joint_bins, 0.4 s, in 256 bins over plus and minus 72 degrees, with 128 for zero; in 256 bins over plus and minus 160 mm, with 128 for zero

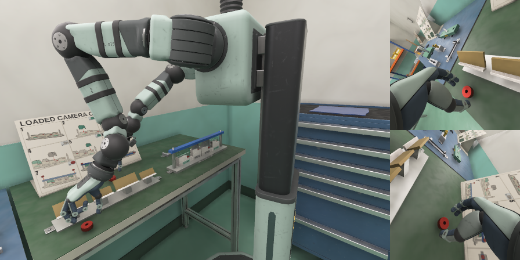R joints 84 -16 47 62 20 10 -52, 494 167 48, -1 1 -100, 67 74 0, 46, tips 13 10 105, 20 69 106, 6 69 105, -8 34 55. L joints 101 18 2 125 43 47 65, 325 377 49, -1 0 -100, -54 -84 1, 46, tips 13 -10 105, 20 -68 106, 5 -68 105, -8 -34 55. Torso joints 817. Base. Camera -166 615 391, 49 -83 -25, -87 -50 -4

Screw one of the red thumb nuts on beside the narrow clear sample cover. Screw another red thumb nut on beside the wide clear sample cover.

124 126 125 121 126 126 126 147 128 128 128 128 128 128 128 128 128 128 128 128 124 128 129 123 127 126 127 145 128 128 128 128 128 128 128 128 128 128 128 128 128 128 128 128
